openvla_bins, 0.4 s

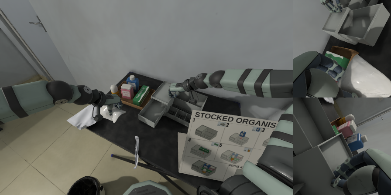R 152 -7 654, -2 52 85, -90 -37 21, 0, tips 12 33 104, 19 44 105, 5 42 104, -8 36 47. L -151 60 559, -3 63 78, -74 51 -44, 31, tips 13 -4 107, 17 -48 105, 4 -47 104, -11 -47 103. Base. Head -12 46. Camera 1329, 0 -69 -73

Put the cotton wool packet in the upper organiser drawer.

128 128 128 128 128 128 0 128 128 128 128 129 128 128 128 128 128 128 128 151 128 122 128 161 162 51 128 128 128 128 128 128 128 128 128 128 128 128 128 128 128 128 128
